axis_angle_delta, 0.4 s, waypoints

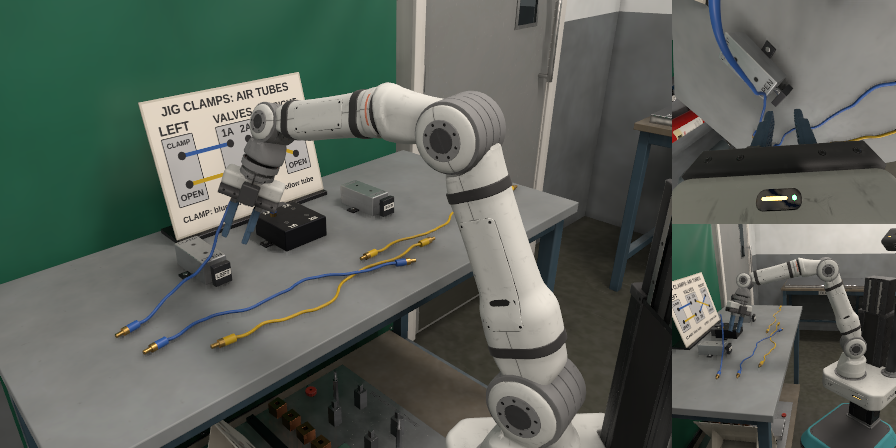R 531 -335 112, 39 7 -92, -92 9 -38, 28. Base. Camera 348 659 598, -1 -90 -43, -100 2 -3

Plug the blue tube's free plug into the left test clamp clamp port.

position: 7.5 6.6 -1.1; rotation: 0.87 0.05 -0.50 32.5
base: 0.0 0.0 0.0
